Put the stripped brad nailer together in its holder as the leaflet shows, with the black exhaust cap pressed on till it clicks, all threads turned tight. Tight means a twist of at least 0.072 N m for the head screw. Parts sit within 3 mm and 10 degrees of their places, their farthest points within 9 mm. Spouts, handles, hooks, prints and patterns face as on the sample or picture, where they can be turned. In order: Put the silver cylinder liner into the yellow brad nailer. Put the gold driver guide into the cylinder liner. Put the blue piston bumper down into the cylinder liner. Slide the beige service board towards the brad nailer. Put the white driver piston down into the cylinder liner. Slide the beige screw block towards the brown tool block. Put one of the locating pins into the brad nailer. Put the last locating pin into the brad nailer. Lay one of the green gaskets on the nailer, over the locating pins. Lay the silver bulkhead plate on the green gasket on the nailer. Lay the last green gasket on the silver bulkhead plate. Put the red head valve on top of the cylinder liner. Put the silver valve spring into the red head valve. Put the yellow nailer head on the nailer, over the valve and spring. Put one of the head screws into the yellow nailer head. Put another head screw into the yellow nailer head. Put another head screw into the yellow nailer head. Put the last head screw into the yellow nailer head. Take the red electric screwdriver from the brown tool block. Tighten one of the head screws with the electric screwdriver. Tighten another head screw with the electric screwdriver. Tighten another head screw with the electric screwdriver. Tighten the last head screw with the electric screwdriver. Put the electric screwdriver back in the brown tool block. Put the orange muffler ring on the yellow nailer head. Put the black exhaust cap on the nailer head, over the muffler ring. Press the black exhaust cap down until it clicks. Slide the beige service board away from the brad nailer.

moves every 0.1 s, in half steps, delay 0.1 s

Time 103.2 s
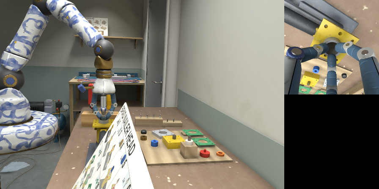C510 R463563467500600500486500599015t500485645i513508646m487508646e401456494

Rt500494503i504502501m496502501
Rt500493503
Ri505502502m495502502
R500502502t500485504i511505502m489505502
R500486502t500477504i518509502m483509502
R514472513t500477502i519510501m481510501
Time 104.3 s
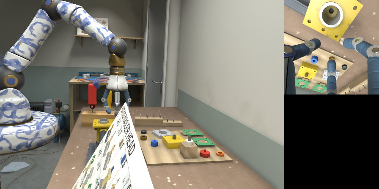C510 R476562478499600500486500599046t500470647i527516647m473516647e407460500

R578564563i499499500
R578566563
R576566561
R570568555e557574526
R554562544e545566522
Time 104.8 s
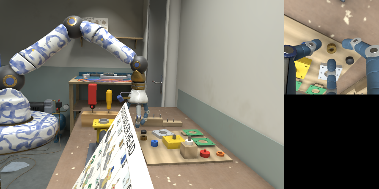C510 R496578495498600500487500599043t500471647i526515647m475515647e425477509

R533552529e530546513
R516534513e516524505
hold
hold
hold
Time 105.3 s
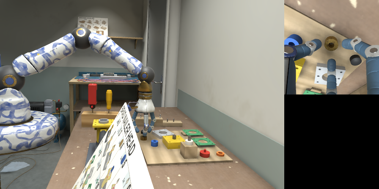C510 R503588500499600500487500599043t500471647i526515647m475515647e432488512

hold
R500500500
R500506500
R500518498500498500500
R500524498
R500524500
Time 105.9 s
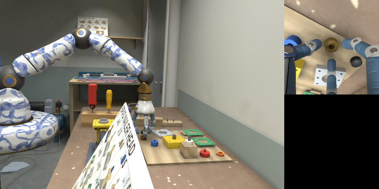C510 R503590500499600500486500599043t500471647i526515647m475515647e433488512

R500518500
hold
hold
hold
R500500500t500503500i497498500m503498500
R500502500t500506500i495497500m505497500
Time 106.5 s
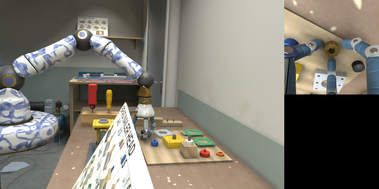C510 R503593500500600500486499599043t500471647i526515647m475515647e434490512

hold
Rt500506500i495497500m505497500
Rt500506500i495497500m505497500
Rt500505500i495497500m505497500
Rt500501500i495497500m505497500
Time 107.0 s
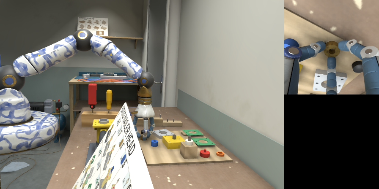C510 R503593500500600500486500599027t500479647i519511647m481511647e434490512

R498498500t500503499i497498499m503498499
R498486500t500506497i493496496m507496496
R498470498t500508497i492496496m508496496
R492446494t500507497m508496496
R484424487e470456495
R469414475e460444491
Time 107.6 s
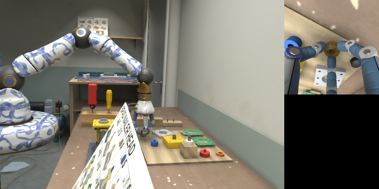C510 R502588499500600500486500599024t500481647i518510647m482510647e432487511

R455412462e451436484
R442422452e445432478
R432432443e443434474
R426444439e439438470
R420452435e437444466
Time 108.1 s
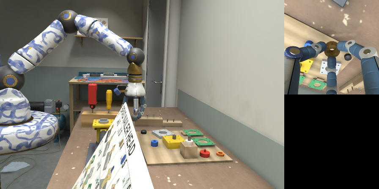C510 R488566488500600501486499599024t500481647i518510647m482510647e415467505

R418460435e437450464
R418466433e437452462
R420480435
R428494441
R451512460
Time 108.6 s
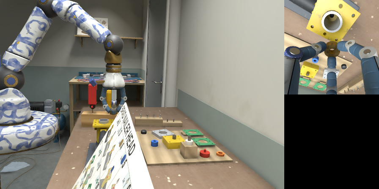C510 R469558473500600501485499599024t500481647i518510647m482510647e402457497

R477524479m507494496
R492520494
Rt500504498i495498497m505496497
Ri495498498
hold
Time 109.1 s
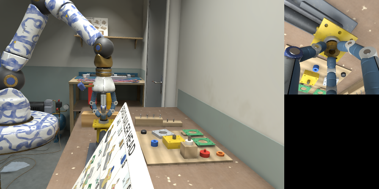C510 R463561467500600501485499599024t500481647i517510647m482510647e400455494

Rt500504499
R500502500
R500504500
R500504500m506496497
R500504500500500498500t500505498i494497497
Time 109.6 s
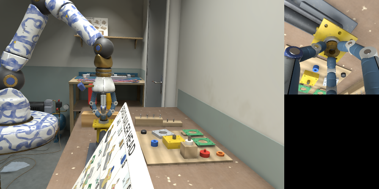C510 R463562467500600501485499599025t500480647i518510647m482510647e400455494

R500504500
R500504500m507496497
R500506500
R500506500
R500504500
